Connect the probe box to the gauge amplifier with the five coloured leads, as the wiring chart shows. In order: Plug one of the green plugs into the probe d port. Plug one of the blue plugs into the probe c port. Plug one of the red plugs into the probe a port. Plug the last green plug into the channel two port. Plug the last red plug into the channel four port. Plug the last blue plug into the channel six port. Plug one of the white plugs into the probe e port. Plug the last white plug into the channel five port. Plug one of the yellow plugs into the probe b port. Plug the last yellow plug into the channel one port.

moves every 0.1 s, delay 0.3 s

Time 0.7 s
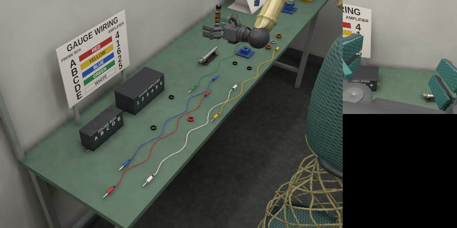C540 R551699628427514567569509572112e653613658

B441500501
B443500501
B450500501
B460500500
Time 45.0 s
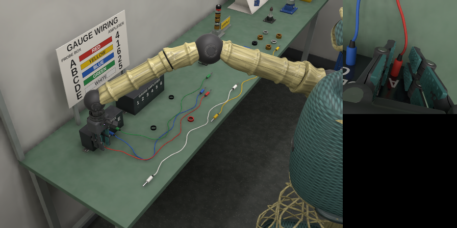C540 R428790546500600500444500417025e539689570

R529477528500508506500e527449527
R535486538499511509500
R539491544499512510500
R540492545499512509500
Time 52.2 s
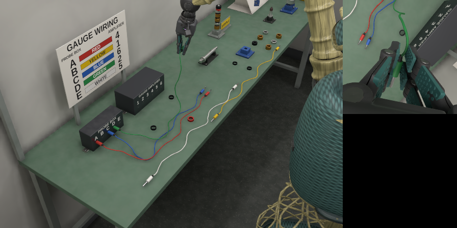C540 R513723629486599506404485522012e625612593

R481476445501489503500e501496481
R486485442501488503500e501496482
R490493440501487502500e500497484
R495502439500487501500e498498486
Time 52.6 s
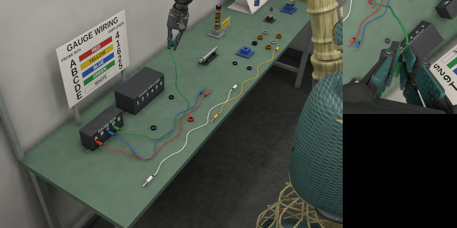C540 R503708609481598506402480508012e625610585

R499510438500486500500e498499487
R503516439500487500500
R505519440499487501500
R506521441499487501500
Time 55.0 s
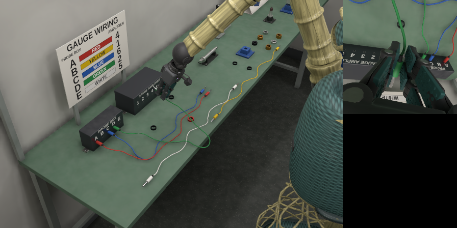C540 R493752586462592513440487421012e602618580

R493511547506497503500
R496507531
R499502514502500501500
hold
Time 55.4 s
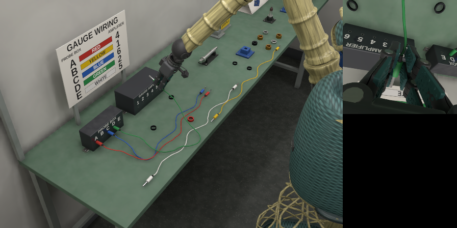C540 R489758611457588520444492417012e597622586

hold
hold
hold
R499511496498500495500e495508520
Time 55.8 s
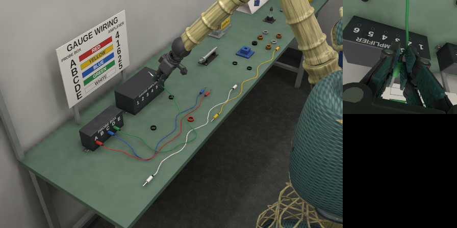C540 R489759617456587522445493417012e596623586

R498522490495500490500e489517537
R496533487492500485500
R496539484490499482500
R497538483489499481500
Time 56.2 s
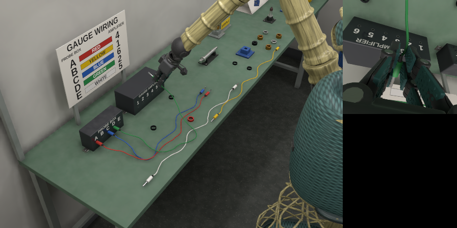C540 R489762615460590520445494417012e594626593

R497535486490500482500
R495531491493500486500
R493528496496500491500
R494522500498500494500
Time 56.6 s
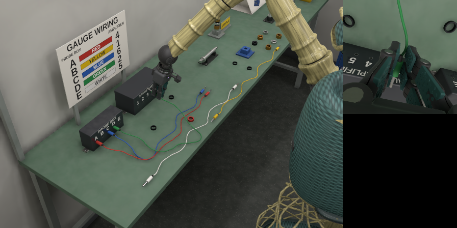C540 R487778609485599506444497417012e583642611

R495516502499500496500
R497509502
hold
hold
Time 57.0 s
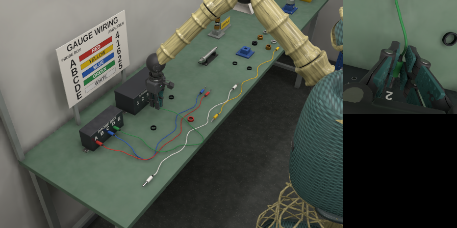C540 R484790608499600500444500417012e574653615

hold
hold
hold
R499500500
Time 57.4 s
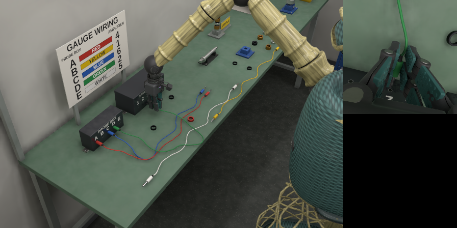C540 R484791608500600500444500417012e574653615

R498500500
R497500500e499505505
R496500502e499505506
R495500503e498504503
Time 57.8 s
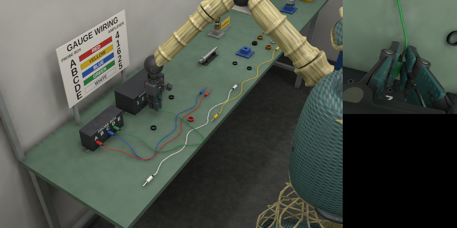C540 R484791609500600500444500417012e573654615

R495499502e498503501
R495499502e498503501
R496499502e498503501
R496500503e498503501
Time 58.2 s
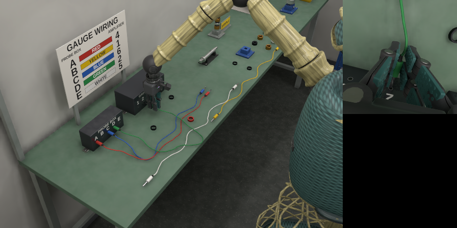C540 R482792610500600500444500417012e573655616

R495500503e498503500
R495499503e498503501
R495499503500500500500e498503501
R495500503e498503501
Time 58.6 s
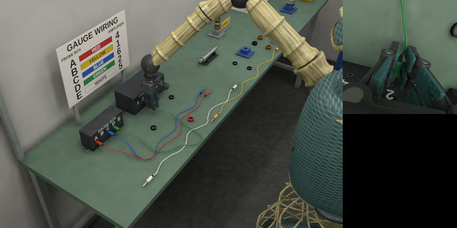C540 R480791611500600500444500417012e572657617

R495500503e498502500
R495500503e497503500
R494500504e498503501
R493500504e498503501
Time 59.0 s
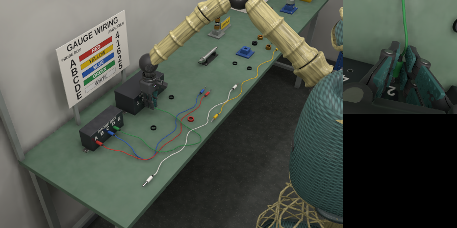C540 R478791612500600500444500417012e571658617

R492500505e498503501
R492500505e498503500
R492500505e497504500
hold
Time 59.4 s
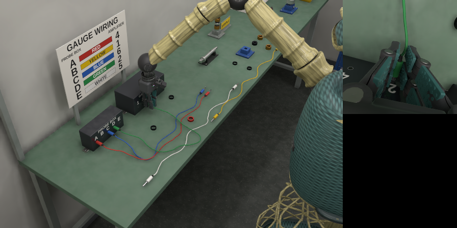C540 R477791613501600500444500417012e570659618

R495500503
hold
hold
R499500501
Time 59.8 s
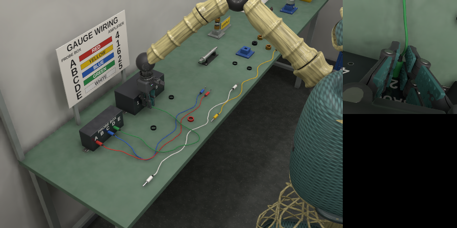C540 R475791614501600500444500417012e570660618

R501500499
R502500498
hold
hold
R501499499500500500513
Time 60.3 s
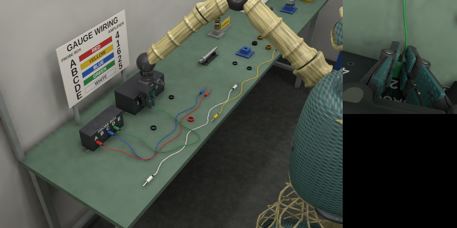C540 R475791614500600500444500417012e570659617

hold
hold
R501497499
R503488498
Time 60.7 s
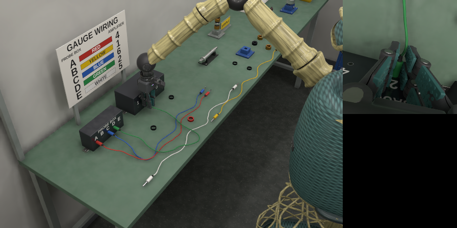C540 R476791614500600500444500417026e570659617

R506478497
R513470499500502501500
R521469503500505503500
R527474508501511507500
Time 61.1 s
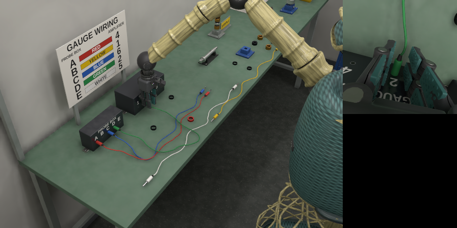C540 R477787613499600500444500417025e573656617

R532481513502518511500
R537486516502521513500e539462489
R542488519502521513540e538463484
R545493520501521512540e532467476
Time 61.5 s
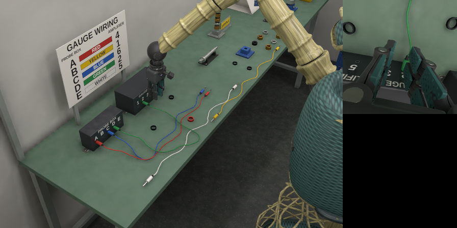C540 R488776616489599503431494428025e586641615

R545497519500522510540
R540501515499523505528
R534502513497524501500
R532505512495524499500
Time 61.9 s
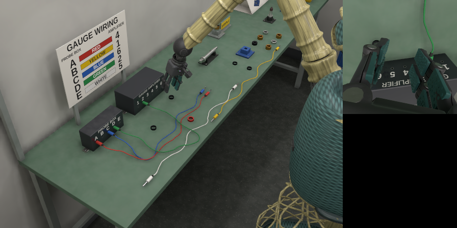C540 R507773624473596510414481453067e601627606

R533506512494524499500
R535507513495524499500
R535507513495524499500
R536509512495524499500
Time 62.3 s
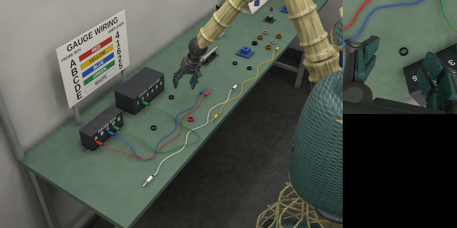C540 R522775630476596513403477488074e604622599

R537510513495524499500
R537510513495524499500
R536509512495524500500
R531508510496520500500e507499507
